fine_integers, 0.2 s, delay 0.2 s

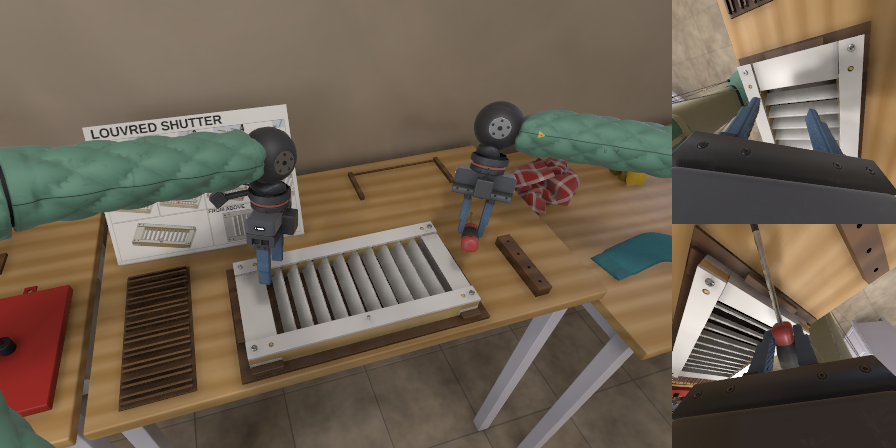R 646 -250 124, -33 23 -92, -58 -81 0, 27. L 648 158 144, -25 12 -96, 86 -43 -28, 64. Base. Camera 139 193 736, 68 -21 -70, -29 -96 1
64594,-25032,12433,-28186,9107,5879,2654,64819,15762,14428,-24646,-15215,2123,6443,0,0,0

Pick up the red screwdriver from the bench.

65023,-18230,13987,-25589,12319,6853,0,64863,13201,17332,-18992,-20921,4503,6143,5,-3,1
